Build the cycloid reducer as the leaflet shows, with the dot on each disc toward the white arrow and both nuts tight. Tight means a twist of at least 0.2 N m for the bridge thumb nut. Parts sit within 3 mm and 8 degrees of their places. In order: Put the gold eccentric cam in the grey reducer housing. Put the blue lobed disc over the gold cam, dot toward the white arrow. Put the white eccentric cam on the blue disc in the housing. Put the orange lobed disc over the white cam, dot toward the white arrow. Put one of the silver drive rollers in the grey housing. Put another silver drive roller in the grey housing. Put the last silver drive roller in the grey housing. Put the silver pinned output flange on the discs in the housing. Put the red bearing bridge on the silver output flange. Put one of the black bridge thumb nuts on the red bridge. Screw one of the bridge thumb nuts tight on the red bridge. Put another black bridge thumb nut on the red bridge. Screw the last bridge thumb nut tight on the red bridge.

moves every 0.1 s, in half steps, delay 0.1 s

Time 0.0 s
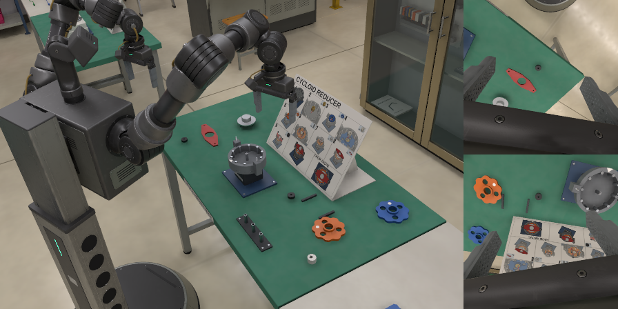C536 R508688556500600500422500562110e464618510 L397686625500600500422500562110e344614661

hold
R500498500
R500496500
R500492500e500492500 Le503496505
R500488500e502488499
R498484501e502484499 Le508492509
R498482501e500480500 Le509492511
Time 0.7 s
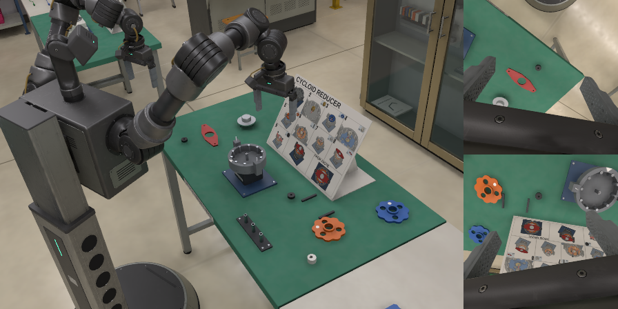C536 R508687556500600500422500562110e464616510 L398686625500600500422500562110e344613661

R500476500e500476500 L500502500e510488513
R500472500e502472499 Le511486514
R499470498e502470499 Le513484513
R500468500e500466500 Le514484515
R500464500e500464500 Le516484514
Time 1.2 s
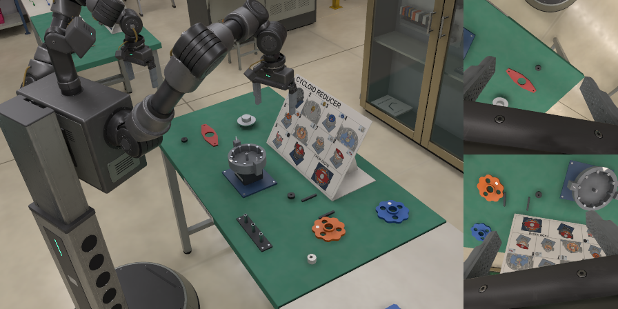C536 R508681556500600500422500562110e464610510 L398686625500600500422500562110e347610664

R500460500e500462500 Le518482514
R498458501e502460499 Le518480514
R498458501e500458500 Le518480514
R500456500e498456501 Le520480513
R500454500e498454501 Le520480513
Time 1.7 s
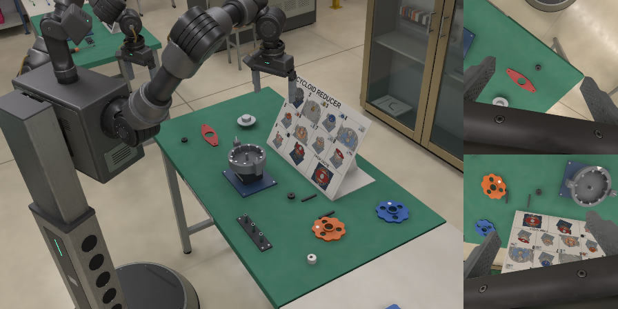C536 R508671556500600500422500562110e464600510 L398686625500600500422500562110e352605668

R500452500e498454501 Le522480512
R500450500e498454501 Le521480511
R500450500e497454502 Le521482511
R498450501e497454502 Le520482509
R498456501e498456501 Le521482508
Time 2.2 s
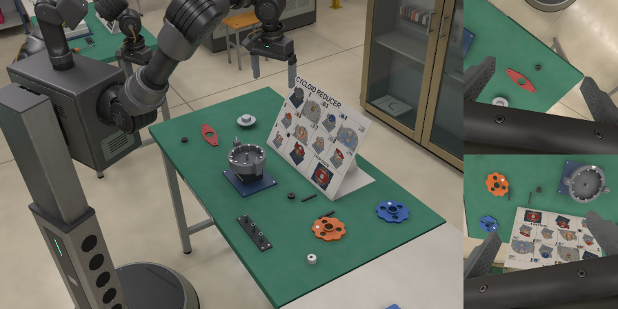C536 R508658556500600500422500562110e463589511 L398686625500600500422500562110e357601670

R500458500e500456500 Le521482508
R499456498e500456500 Le521482508
R500456500e500456500 Le520484506
R500456500e500458500 Le520484506
R500458500e500458500 Le520484506
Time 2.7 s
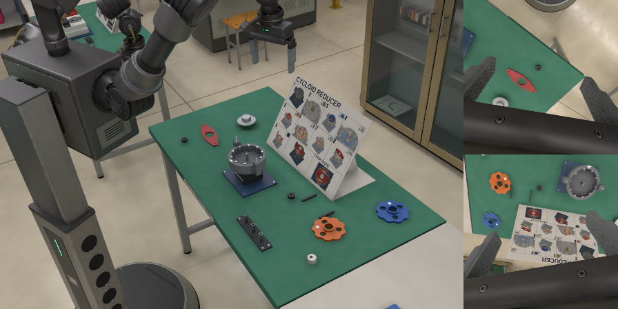C536 R508647556500600500422500562110e463577511 L398686625500600500422500562110e363596672

R498458501e502458499 Le522484505
R498460501e503458498 Le521486503
R500464500e504460495 Le521486503
R500468500e504462495 Le519486504
R499470498e502468496 Le517490504
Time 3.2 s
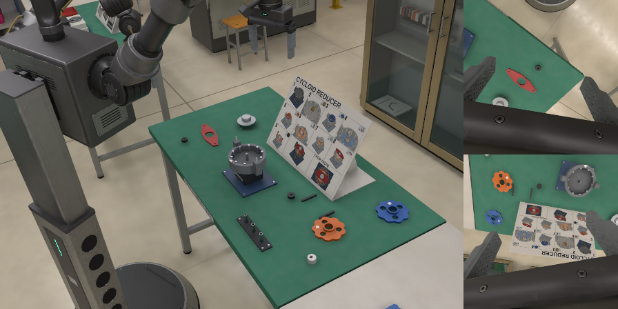C536 R508637556500600500422500562110e463566510 L398686625500600500422500562110e368592673

R499472498e502472499 Le513492501
R500476500e500478500 Le510494501
R498478501e500480500 L500496500e507492500
R498484501e500484500 Le506494501
R500488500e500488500
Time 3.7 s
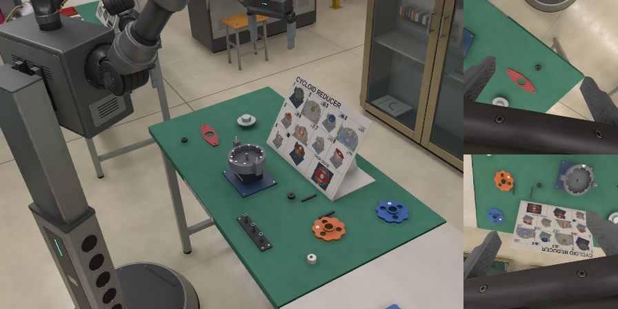C536 R508630556500600500422500562110e464559510 L398686625500600500422500562110e372590674

R500492500
hold
hold
hold
B500500498
B500500492
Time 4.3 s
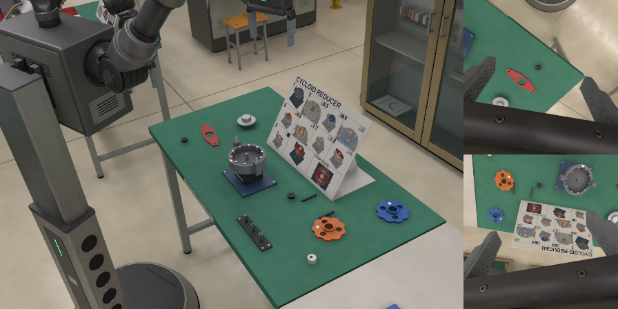C536 R508629556500600500422500562110e464558510 L398686625500600500422500562110e372590674

B500500482
B500500472
R501500494 B500500462
B500500454
B500500445
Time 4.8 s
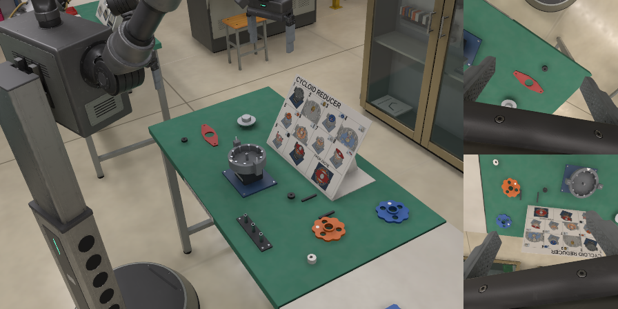C536 R507628544500600500427500568110e459558501 L402686621500600500427500568110e380590672

R498498497 B500500438
L499500498 B500500432
B500500428
R499500498 B500500423
R499500498 B500500419
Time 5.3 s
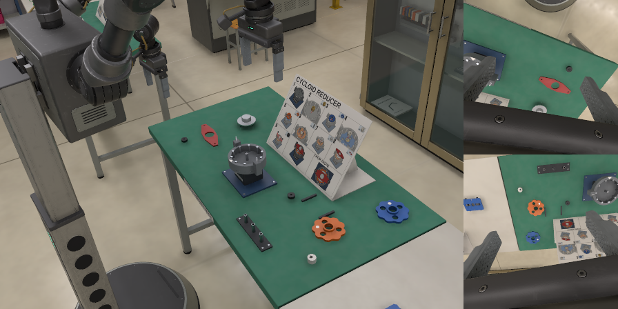C536 R497628507500600500445500583110e441558476 L414686606500600500445500583110e405590661

B500500418
B500500419
B500500419
B500500422
B500500425
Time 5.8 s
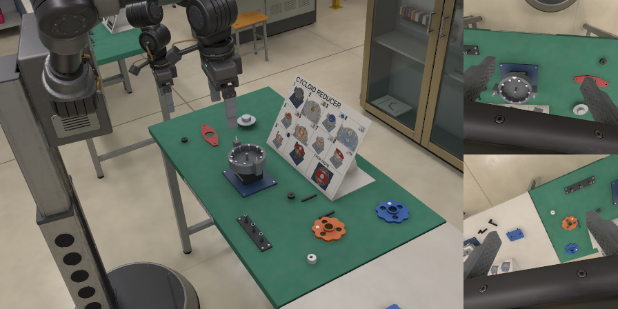C536 R473629464500600500472500596110e411558452 L424686584500600500472500596110e431590639

B500500429
B500500436
B500500442
B500500451
R502498503 B500500459
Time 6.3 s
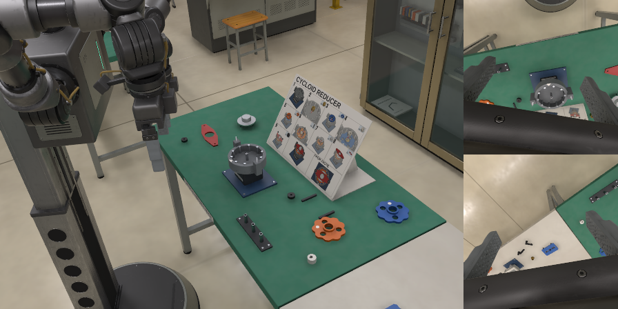C536 R444629435500600500497500600110e380558440 L426686564500600500497500600110e448590615

B500500468
B500500477
R502500503 B500500487
R503500505 L502500503 B502500496
B510500500
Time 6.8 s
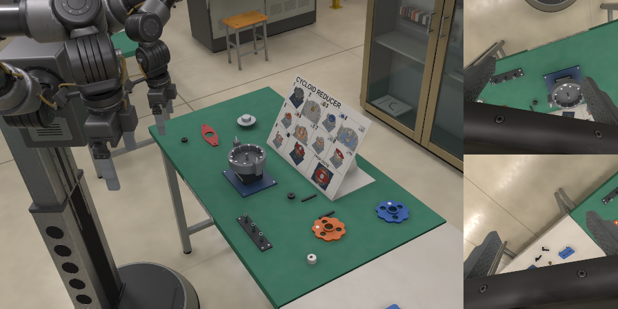C536 R430628426500600500508500600110e367558437 L426686555500600500508500600110e453590604

L502500503 B522500501
B535500501
R515504498 B545500501
B554500501
B561500501
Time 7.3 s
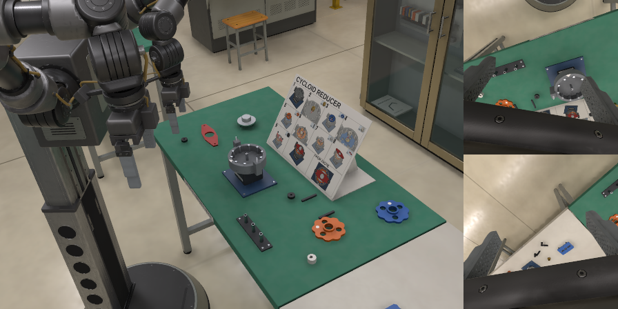C536 R443628425500600500508500600110e381558436 L439686555500600500508500600110e466590603

B564500500
B565500500
B564500500
B560500500
B552500500
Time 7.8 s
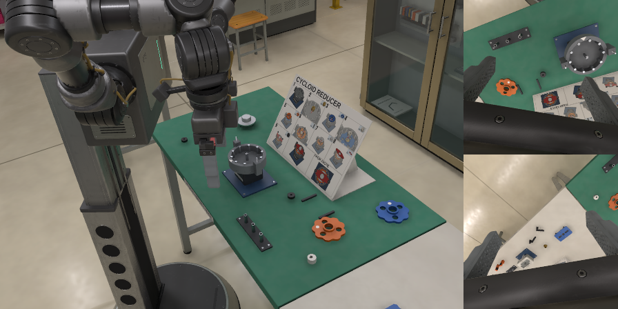C536 R478628422500600500508500600110e415558433 L473686552500600500508500600110e500590601

B544500501
B533500501
B521500500
B509500501
B501500507
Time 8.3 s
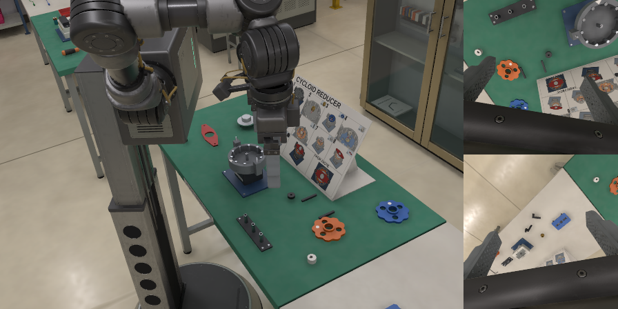C536 R500629420499600500508500600110e436558431 L496687550499600500508500600110e521590599

B499500519
B499500534
R508500505 B500500548
L509502506 B500500559
R509500506 B500500567
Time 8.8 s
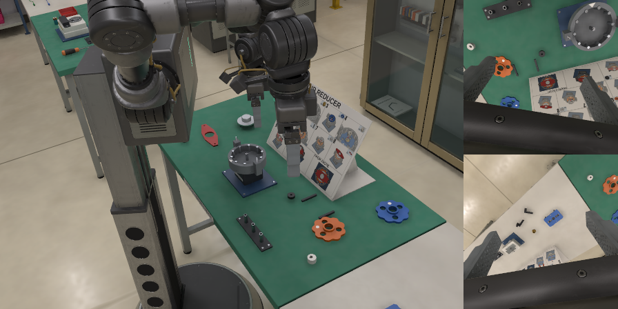C536 R511628428500600500499500600110e448558434 L494686557500600500499500600110e517590608

R501498506 B500500572
L494498501 B500500574
B500500574
B500500570
B500500564
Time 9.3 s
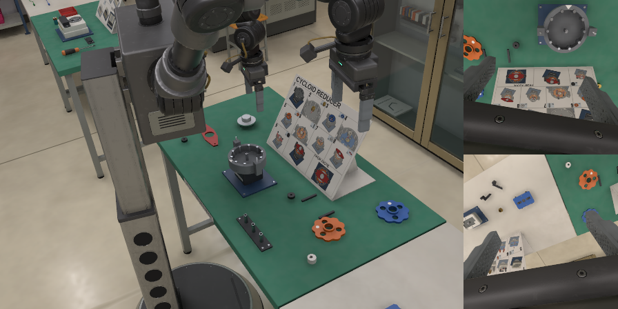C536 R543628459500600500473500596110e480558447 L492686579500600500472500596110e500590634

B500500555
R498500497 B500500545
B500500531
B500500517
R496500493 L500500496
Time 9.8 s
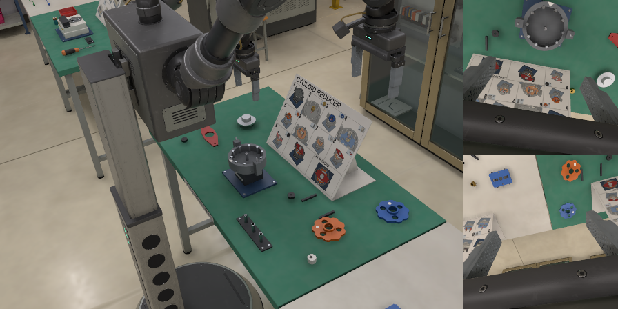C536 R559628485500600500455500589110e500558461 L487686593500600500455500589110e484590648

L501500494
hold
hold
hold
hold
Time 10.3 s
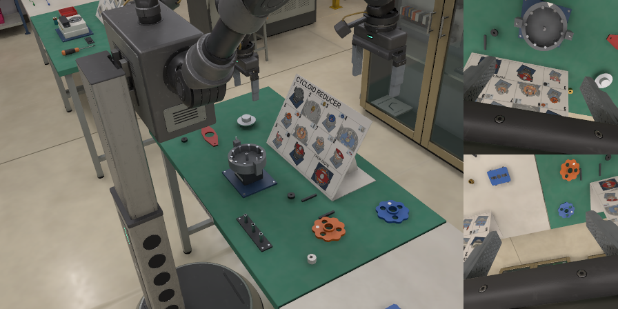C536 R559629485500600500454500589110e500558461 L487686593500600500454500589110e484590648

hold
hold
R502500499
hold
hold
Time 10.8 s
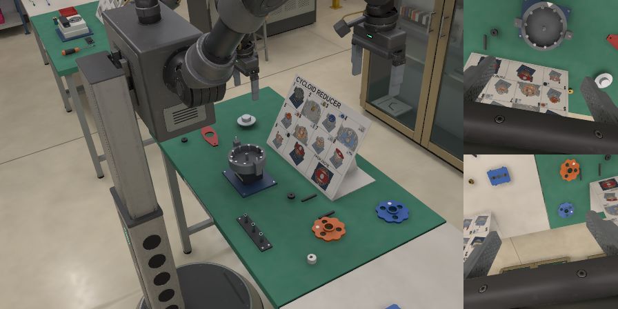C536 R559628485500600500454500589110e500558461 L487686593500600500454500589110e484590648

R498500501
R500502496502500499500
R504506483503502498500
R508510471508504497500
R513518461511506495500
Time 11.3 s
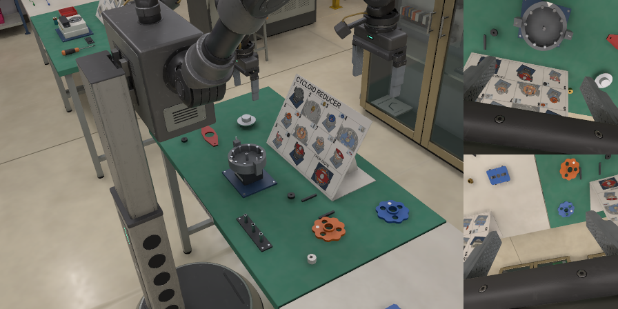C536 R560629484501600501454499589110e500559460 L487686593500600500454500589110e484590648

R517526452515506493500e490534450
R519534443517508494500e488542444
R520544438519508493500e490552435
R524558436521508492500e491566430
R525576435522508491500e494580426
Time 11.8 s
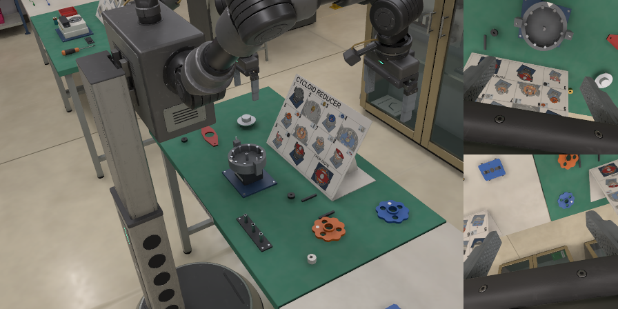C536 R564636472506599515460489591110e498569447 L487686593500600500454500589110e484590648

R527592441524508492500e498594428
R529608449524506492500e503606432
R531624462524504492500
R533638482525502494500
R535648504523500495500
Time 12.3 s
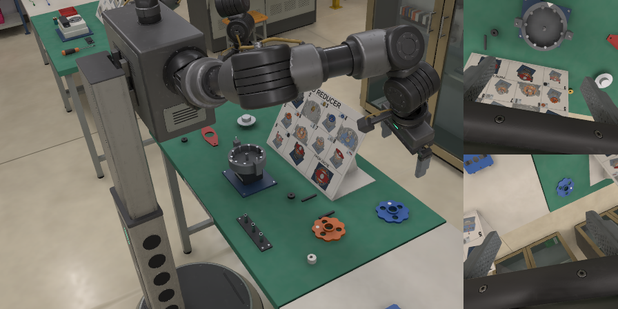C536 R571661458513593535463472589110e498593429 L487686593500600500454500589110e484590648

R536660527520498497500e537636479
R531668554517498501500e547642496
R523670575515498509500e558636518
R511674592511500517500e566630534
R499666604505500523500e571614553
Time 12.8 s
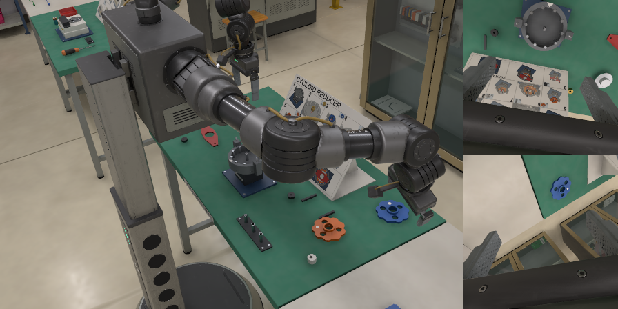C536 R579702466512585551462456582110e509628426 L487686593500600500454500589110e484590648

R494654622501494525500e582604574
R490636627493490523500e583584587
R490620627488486519500e582566597
R496596623484482512500e583548606
R502576612479478508500e579532616
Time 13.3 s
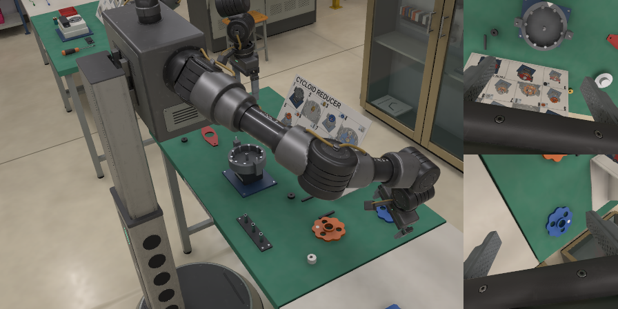C536 R578739496492586551467450580110e529652445 L487686593500600500454500589110e484590648

R511556601476478503500e571516618
R519538587475478497500e561502613
R528522575474478493500e552490609
R536508565474480488500e547480605
R543496553474482485500e537476597
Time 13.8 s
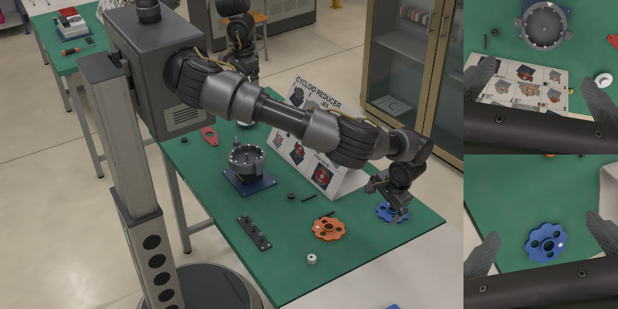C536 R582753521482594530452465580110e547656475 L487686593500600500454500589110e484590648

R546486544476482484500e531470591
R547480534478484483500e524468579
R546476528480488484500e520470570
R543474523483490485500e517474560
R535476518485492488500e506476548
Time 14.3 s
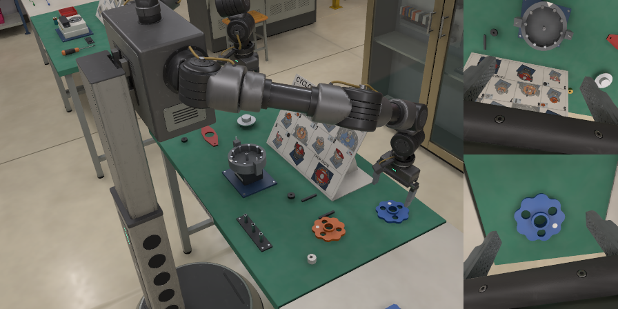C536 R593750531492599509438488577110e554649496 L487686593500600500454500589110e484590648

R527480514489494490500
R517488508493496493500
R509492504
hold
hold
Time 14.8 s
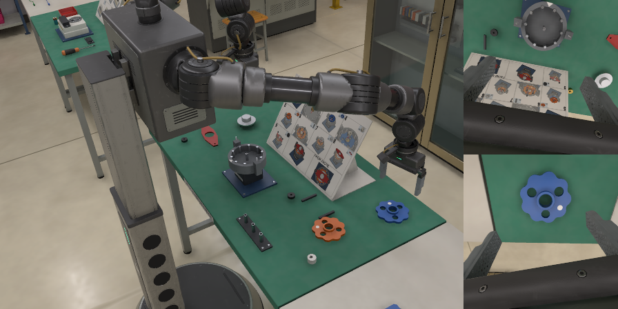C536 R600745535500600500433500575110e555645504 L487686593500600500454500589110e484590648

hold
hold
L498480501500494500460
L500456500500484500460
L500420500500470500460
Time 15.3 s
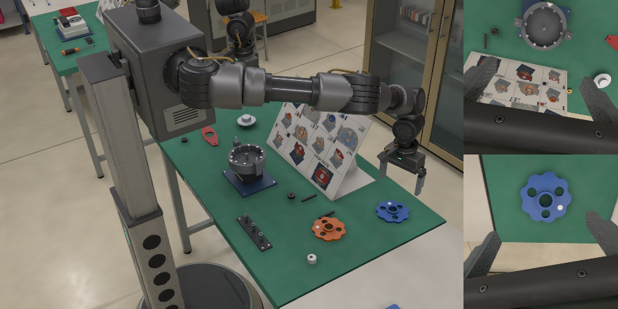C536 R600746534500600500433500575110e555645504 L487684593500600500452500587100e483589649

L500392500500460500460
L498370501500450500468
L498360501500442500500
L498356504500438500500
L497358514501436502500e409412502
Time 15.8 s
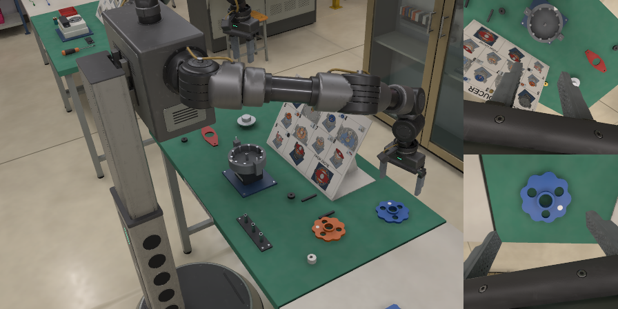C536 R599745534500600500433500575110e555645504 L487654593500600500421500561047e471572652

L490372541501434502500e397418517
L486390572500430500500e387432535
L481424609500428500500e394460561
L478460631500428500500e401478571
L477484644500426500500e408494576
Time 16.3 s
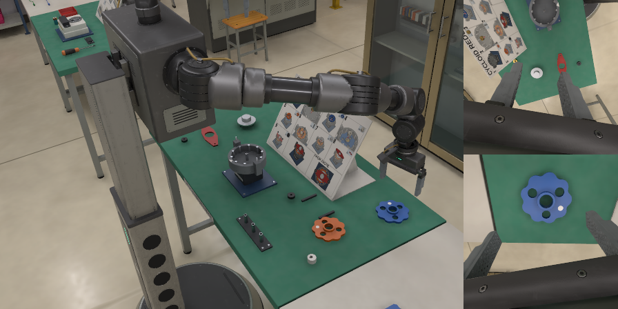C536 R599745534500600500433500575110e555645504 L484627610500600500400500505047e445554659

L477496644500424500500e416506574
L477504640501424502500e419508563
L480512638501422502500
L489534630503422501500
L502564619503420501500
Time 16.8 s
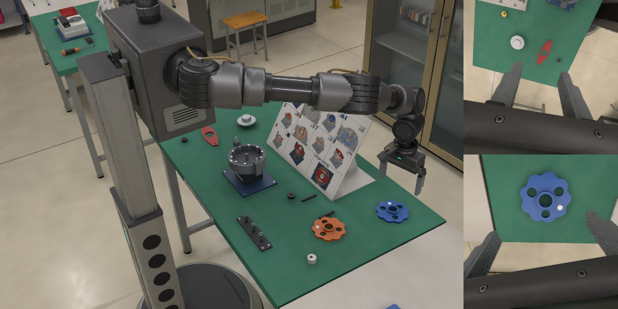C536 R599745534500600500433500575110e555645504 L478627645500600499419499441047e424556678

L520600592503420501500
L534624559501420502500
L543634527503420501500
L545636512502422499500
L545638505502420499500e576576523
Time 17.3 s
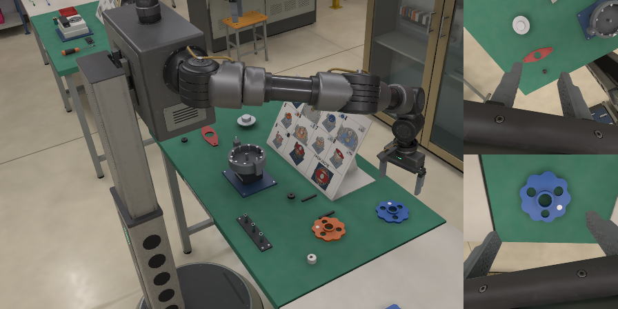C536 R600745535500600500433500575110e555645504 L485654663499600499476499403047e430572693

L545638505502422499500e576578516
L545638505502424499500e576584512
L546642506501422497500e572594509
L546640506501424497500e567598505
L545638507501428497500e563600498
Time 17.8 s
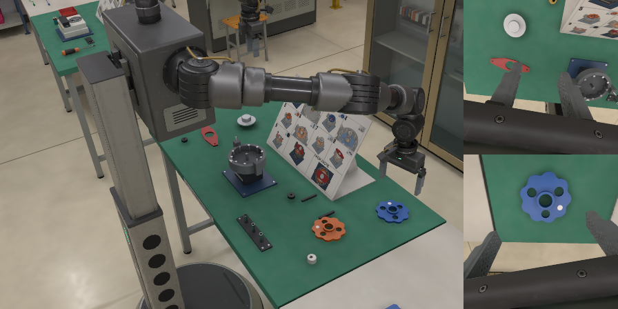C536 R599745535500600500433500575110e555645504 L496689664499600500544500410047e449593697

L545640505501430497500
L545638505502430499500
L544638503502432499500
L545640505501434497500
L545640505501438497500e539612471
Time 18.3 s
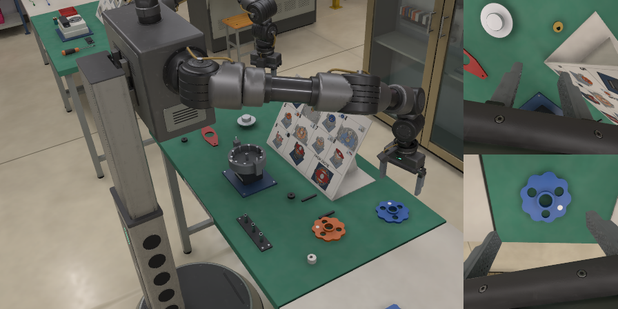C536 R599745534500600500433500575110e555645504 L507723666499600500588501452047e463619695

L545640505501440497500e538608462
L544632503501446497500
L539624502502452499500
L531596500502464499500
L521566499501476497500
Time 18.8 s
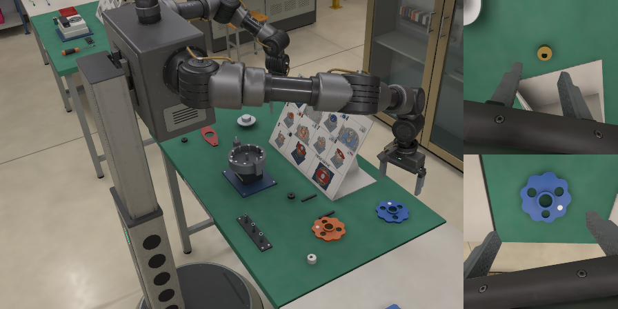C536 R599745534500600500433500575110e555645504 L518756668499600500600501498047e472646686

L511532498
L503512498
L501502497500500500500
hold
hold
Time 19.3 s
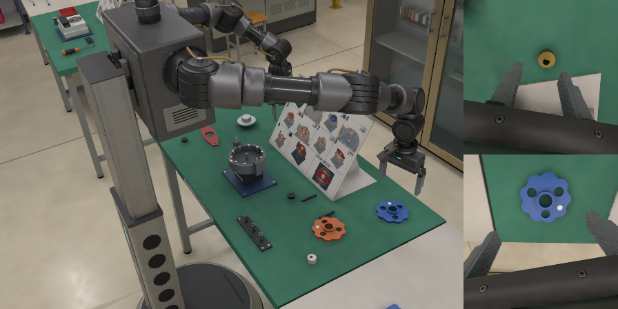C536 R599745534500600500433500575110e555645504 L519762668500600500600500506047e473654682

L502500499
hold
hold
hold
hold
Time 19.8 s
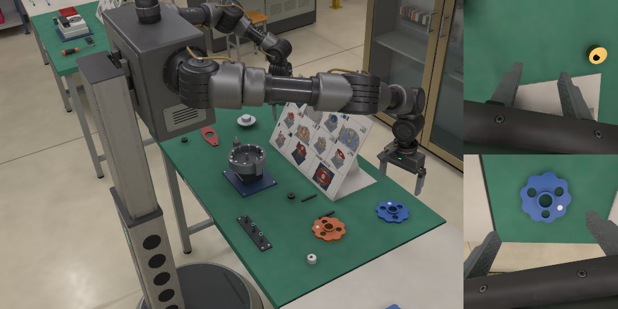C536 R599745534500600500433500575110e555645504 L520762668500600500600500506047e474654681

hold
R500514500500500500460 L489500512502502499500
R499530503500500500460 L473500529502504499500
R496552505500500500460 L451500554500506500500
R497562507500500500460 L435498574500510500500
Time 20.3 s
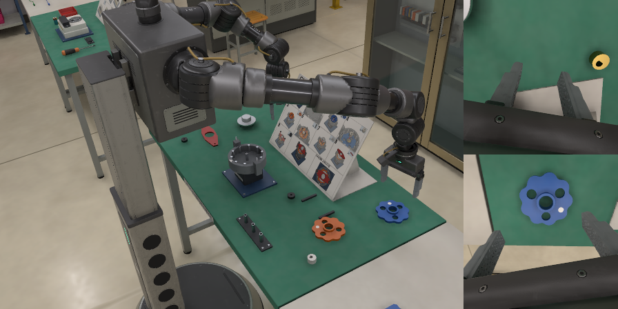C536 R600749535500600500434500575093e555647506 L516762671501600500600499504047e472653684

R496558505499500498470 L420500590500514500500
R498542504 L411500596500516500500
R498522501 L406500599500518500500
L411498596500518500500e412496560
L415500591501516502500e413504550
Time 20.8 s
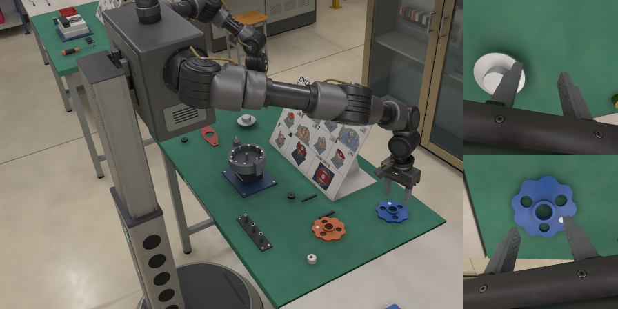C536 R599760536500600500434500575056e553656511 L493762697501600500599499489047e449649704

L424500583500512500500
L440500563500508500500
L461500543500506500500
L484500520
L495498508
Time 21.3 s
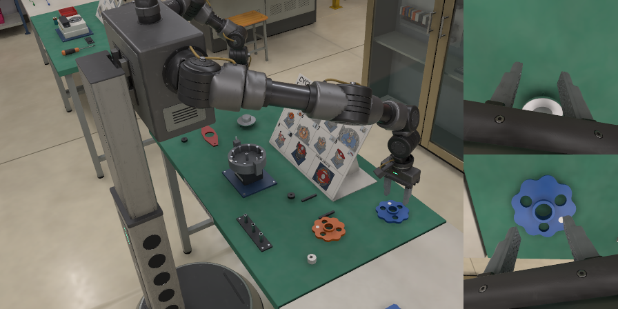C536 R599760536500600500434500575056e553656511 L480762711501600500598499482047e436649710

hold
hold
hold
B501500496
R500500500 B503500484
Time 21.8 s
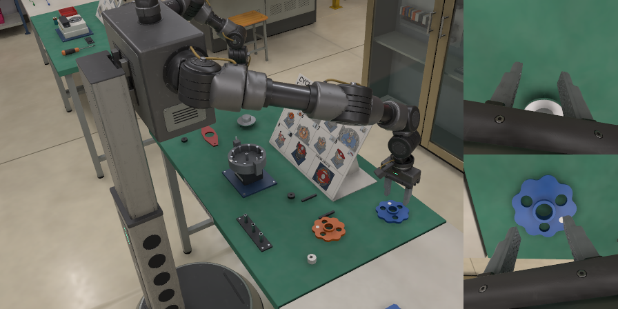C536 R599760535500600500434500575056e553656511 L481762711500600500598500482047e436649711

B507500466
R501504494 L505500497 B511500450
R503504493 B513499439
R504504495501500502500 L506500494 B514499434
R501500497 B514499434
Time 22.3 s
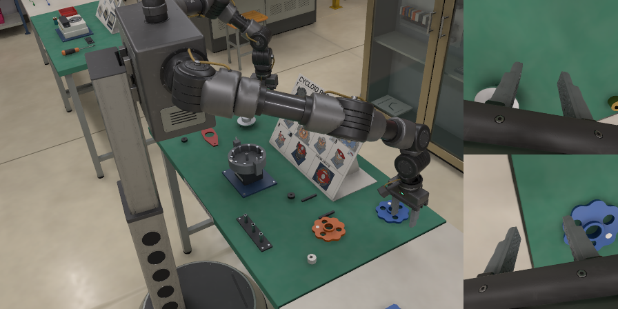C536 R597761508500600500447500585056e549656494 L509762701501600500594500466047e460649708

B513499439
B511499449
B508500463
R499498503 L498500504 B504500481
R499498506
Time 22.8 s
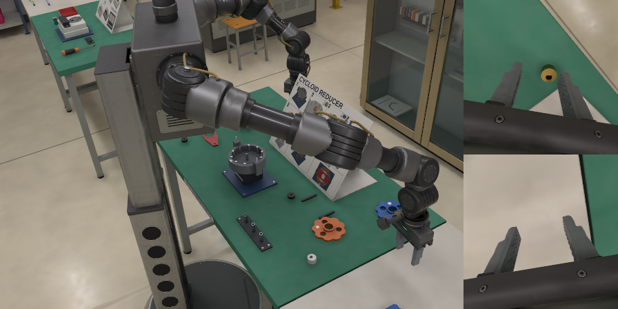C536 R590761477500600500463500593056e539657471 L540762683500600500586500449047e496649698

R500496507 L494500506
hold
hold
hold
hold
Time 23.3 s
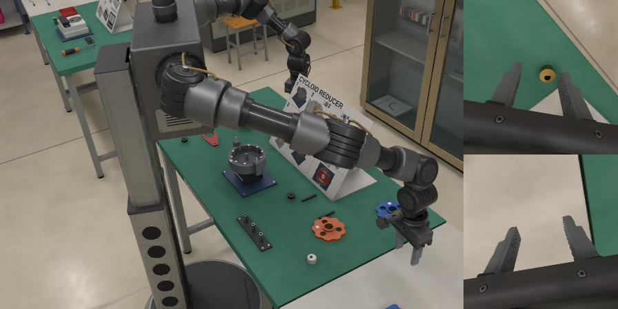C536 R590760477500600500463500593056e539657471 L539762683501600500586500449047e497649698

hold
hold
R498498501
hold
hold
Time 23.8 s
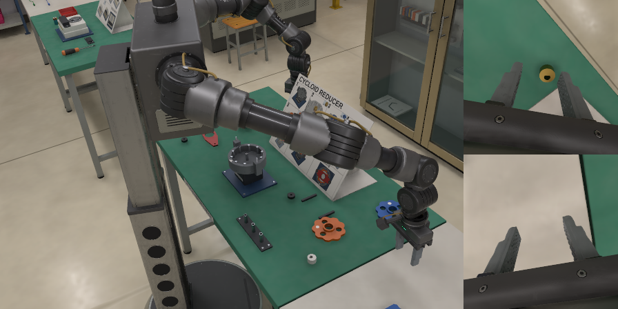C536 R590760477500600500463500593056e539657471 L539762683501600500586500449047e497649698

L501500490497500502500
L501500478492500505500
L501500471488500507500
L501500468488500507500
L501500476492500505500
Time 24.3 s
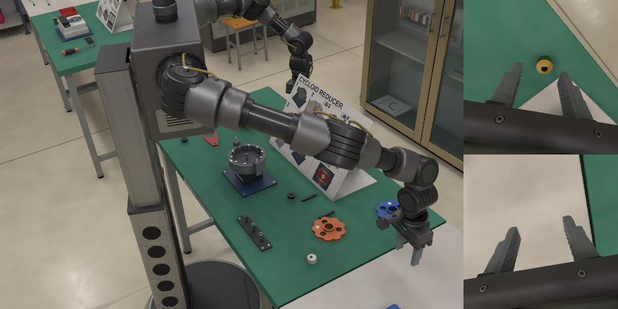C536 R590760477500600500463500593056e539657471 L540762679497600494586500449047e499649696

L499498487495500503500
hold
hold
hold
L500514500
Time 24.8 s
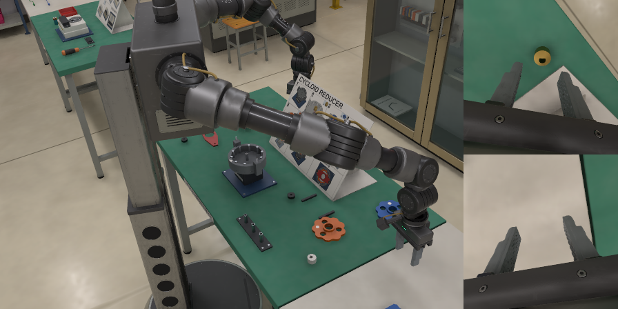C536 R590760477500600500463500593056e539657471 L539762676495599491586500449047e500650695

L502528499
L502546499
L502554499
L499550498
L500536500
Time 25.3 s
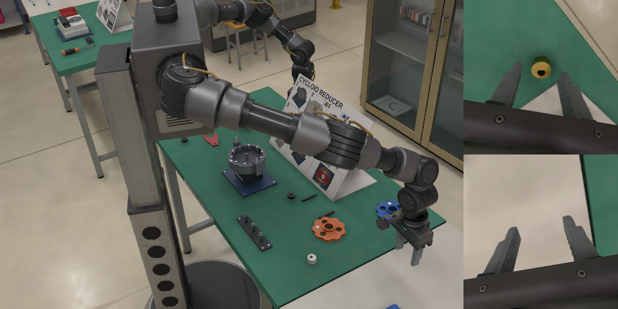C536 R590760477500600500463500593056e539657471 L540771676495599491586500449047e501656692

L500518500
L500508500500500500460
L502500499500500500460
L500500500500500500460
L500500500500500500472
